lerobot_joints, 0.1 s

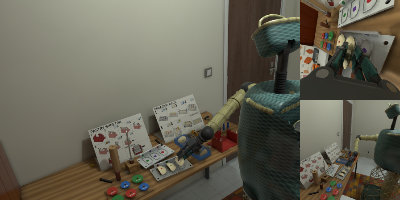R joints 80 26 67 123 19 38 144, 548 193 94, 31 72 -63, -6 -64 -76, 22. Torso joints 743. Base. Camera -507 886 1046, 83 -40 -39, -48 -87 -11
{"j1.pos": 80.1, "j2.pos": 26.3, "j3.pos": 66.8, "j4.pos": 123.2, "j5.pos": 18.8, "j6.pos": 37.5, "j7.pos": 143.6, "grip.pos": 20, "t1.pos": 743.1, "forward.pos": 0.0, "left.pos": 0.0, "turn_left.pos": 0.0}

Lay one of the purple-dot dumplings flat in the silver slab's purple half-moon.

{"j1.pos": 80.6, "j2.pos": 26.6, "j3.pos": 66.6, "j4.pos": 122.1, "j5.pos": 19.3, "j6.pos": 36.0, "j7.pos": 143.1, "grip.pos": 18, "t1.pos": 743.2, "forward.pos": 0.1, "left.pos": 0.0, "turn_left.pos": 0.0}
